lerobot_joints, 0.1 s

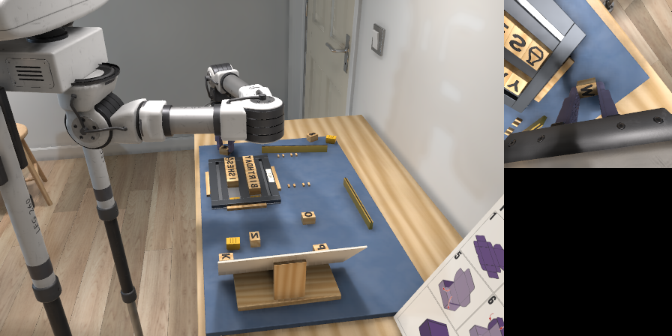R joints -1 90 -93 122 -92 87 -130, 430 362 36, 0 0 -100, -96 28 0, 29. Torso joints 657. Base. Camera 744 -839 677, -16 85 -50, 98 18 -3
{"j1.pos": -1.3, "j2.pos": 90.2, "j3.pos": -93.0, "j4.pos": 122.3, "j5.pos": -91.6, "j6.pos": 87.4, "j7.pos": -129.9, "grip.pos": 26, "t1.pos": 657.5, "forward.pos": 0.0, "left.pos": 0.0, "turn_left.pos": 0.0}

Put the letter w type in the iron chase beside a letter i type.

{"j1.pos": -1.2, "j2.pos": 90.9, "j3.pos": -92.0, "j4.pos": 122.5, "j5.pos": -90.5, "j6.pos": 88.0, "j7.pos": -129.9, "grip.pos": 21, "t1.pos": 657.5, "forward.pos": -0.1, "left.pos": -0.1, "turn_left.pos": 0.0}
